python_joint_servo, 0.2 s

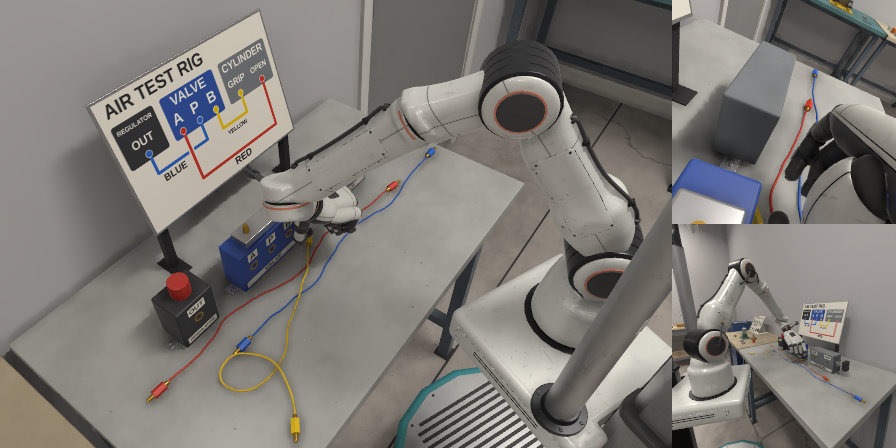R joints -49 29 104 -63 80 128, 515 290 46, 19 4 -98, 26 -97 1, 22, tips 24 36 155, 24 97 157, 9 62 105, -14 57 93, -31 56 85. Torso joints 530. Base. Camera -209 670 957, 58 -34 -74, -51 -86 0
arm.servo_j([-0.852, 0.508, 1.818, -1.092, 1.392, 2.230])
arm.gripper.move(0.022)
arm.move_thumb(0.024, 0.036, 0.155)
arm.move_index(0.024, 0.097, 0.157)
arm.move_middle(0.009, 0.062, 0.105)
arm.move_ring(-0.014, 0.057, 0.093)
arm.move_little(-0.031, 0.056, 0.085)
torso.move(0.530)
base.move(0.000, 0.000, 0.000)

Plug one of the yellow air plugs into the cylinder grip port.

arm.servo_j([-0.854, 0.524, 1.809, -1.094, 1.383, 2.244])
arm.gripper.move(0.025)
arm.move_thumb(0.024, 0.034, 0.155)
arm.move_index(0.024, 0.099, 0.157)
arm.move_middle(0.008, 0.062, 0.105)
arm.move_ring(-0.014, 0.057, 0.094)
arm.move_little(-0.030, 0.056, 0.085)
